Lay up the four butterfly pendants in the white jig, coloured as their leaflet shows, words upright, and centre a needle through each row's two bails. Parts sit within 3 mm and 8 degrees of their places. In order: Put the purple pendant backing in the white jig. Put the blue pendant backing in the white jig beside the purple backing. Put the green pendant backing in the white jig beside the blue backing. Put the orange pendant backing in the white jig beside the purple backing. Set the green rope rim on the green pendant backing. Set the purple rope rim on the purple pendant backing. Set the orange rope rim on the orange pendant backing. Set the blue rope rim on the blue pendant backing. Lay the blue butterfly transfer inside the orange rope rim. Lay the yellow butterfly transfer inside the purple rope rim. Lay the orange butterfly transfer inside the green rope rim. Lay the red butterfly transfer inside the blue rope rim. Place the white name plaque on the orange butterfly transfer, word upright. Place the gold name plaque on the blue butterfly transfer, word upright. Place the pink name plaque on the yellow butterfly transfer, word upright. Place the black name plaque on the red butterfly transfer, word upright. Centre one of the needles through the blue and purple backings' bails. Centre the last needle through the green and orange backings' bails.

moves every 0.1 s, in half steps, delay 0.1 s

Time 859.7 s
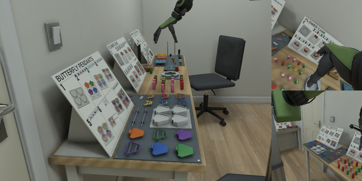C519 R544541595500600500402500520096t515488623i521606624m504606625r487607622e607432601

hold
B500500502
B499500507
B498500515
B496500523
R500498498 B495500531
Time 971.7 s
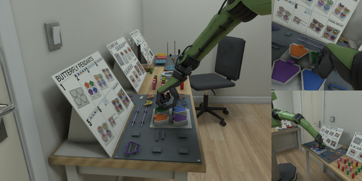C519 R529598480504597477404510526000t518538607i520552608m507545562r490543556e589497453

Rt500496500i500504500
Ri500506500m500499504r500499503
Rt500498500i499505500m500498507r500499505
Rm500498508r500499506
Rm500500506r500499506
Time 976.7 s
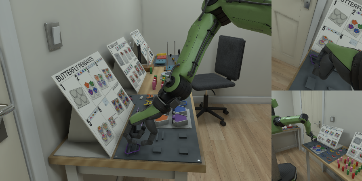C519 R497599414488597481402492520003t518534606i518560608m507544574r490540566e567499446

hold
hold
hold
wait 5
R500506500501500496500
R498510500500500492500
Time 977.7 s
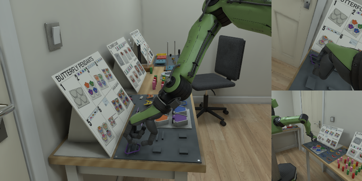C519 R498599414489598481402493520003t518534606i518560608m507544574r490540566e566499446

R498512498500500492500
R498512498500500492500
R500508500501500494500
R500506500
R500502500500500498500
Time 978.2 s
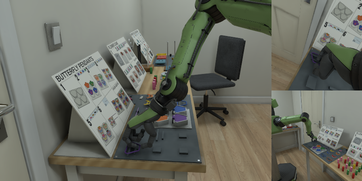C519 R498602414495598481402499520003t518534606i518560608m507544574r490540566e560496442

hold
hold
R500500500t500504500i501496500
Rt500505500i501495500
Ri501495500
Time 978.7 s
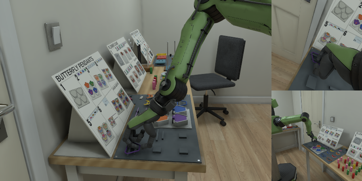C519 R497602414496598481402500520000t518537606i519557608m507544574r490540566e560496442

Ri500495500
Ri500495500
hold
Rt500500499i501499499
Rt500503497i501497497m500500499r500500499
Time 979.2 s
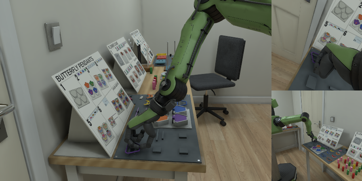C519 R497602414496598481402500520000t518538607i519553609m507544574r490540566e560496442

Rt500506496i501495496m500500497r500500497
hold
Ri501494497m500500497r500500497
Rm500500497r500500497
R500494500t501506497m500500497e498494498
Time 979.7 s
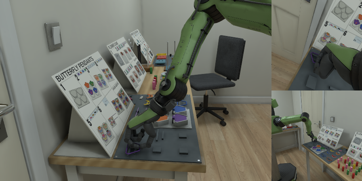C519 R497602414496598481402500520000t518538606i519553608m507544570r490540562e560496442

R500484500m500500497r500500497e498482498
R500470500e500470500
R502458500m500500497r500501497e502462502
R502448500e507458505
R502442500m500500497r500501498e511458506
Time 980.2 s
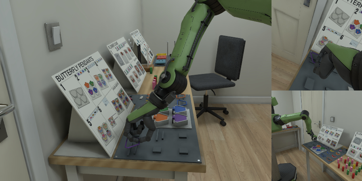C519 R497594414495598481402499520000t518538606i519553608m507544565r490541558e560488442

R500444500e509456504
R500448500e502456500
R502450502m500501499r500501499e500456500
R502452502e500456500
R502452502e500456500
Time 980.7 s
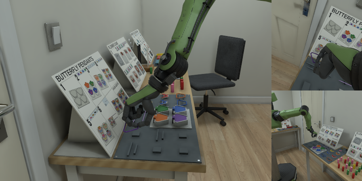C519 R497580414494598481402498520000t518538606i519553608m507545563r490542556e561475443

R502450500e500456500
R502450500e502456500
R502450500e500456500
R502450502e502456500
R502452502e500456500
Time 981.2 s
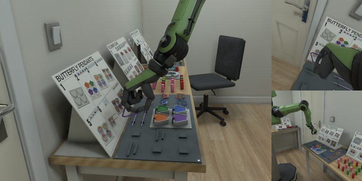C519 R497568414494598481402498520000t518538606i519553608m507545563r490542556e561463443

R502452502e500456500
R502458500e493454497
R502466500e489458494
R500480500e493474495
hold
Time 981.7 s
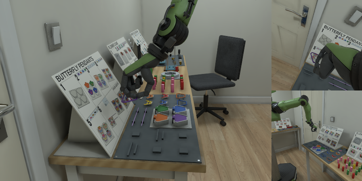C519 R498558414496598481402500520000t518538606i519553608m507545563r490542556e560452442

hold
R508512517500500498500
R516524536
R528538553499502496500
R538546566497504495500
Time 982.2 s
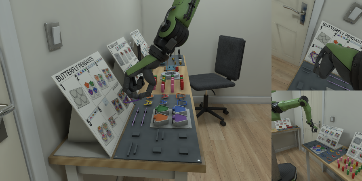C519 R501563421497598481402502521000t518538606i519553608m507545563r490542556e565457446

R547552568
R555552566499502496500
R560552561499502494500
R563552558499504494500
R566552554499504496500
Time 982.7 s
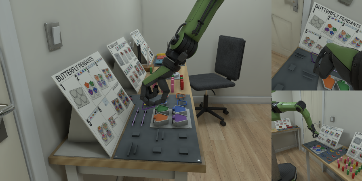C519 R516577438501598479403506523000t518538606i519553608m507545563r490542556e582470452

R569552549499502496500
R575550546499502496500
R576548541499502496500
R577546535499502496500
R574542530497502496500
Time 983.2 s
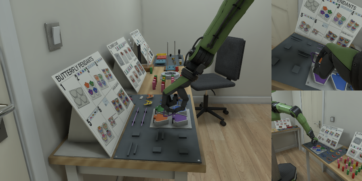C519 R536591450504597478404510525000t518538606i519553608m507545563r490542556e599482453

R559534520497502496500
R542522514
R522512506
hold
R500500500
